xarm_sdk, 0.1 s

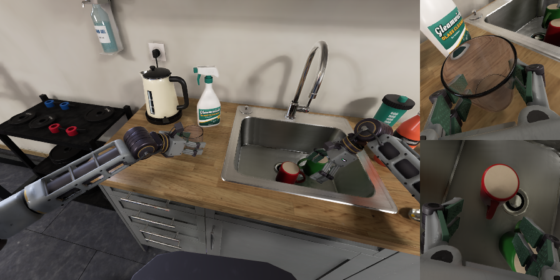R 628 -350 118, 6 42 -90, 99 -13 0, 93. L 625 137 207, 67 -50 -55, -60 -80 0, 77. Camera 110 9 684, 75 9 -66, 12 -99 0
right.set_servo_cartesian([628.0, -349.7, 117.8, 179.8, -25.2, 82.8])
right.set_gripper_position(707)
left.set_servo_cartesian([625.4, 137.2, 206.6, 180.0, -56.9, -36.8])
left.set_gripper_position(581)

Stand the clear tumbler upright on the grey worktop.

right.set_servo_cartesian([630.1, -350.0, 102.0, 179.9, -25.2, 83.3])
right.set_gripper_position(403)
left.set_servo_cartesian([625.1, 137.3, 207.2, 180.3, -56.8, -37.2])
left.set_gripper_position(745)
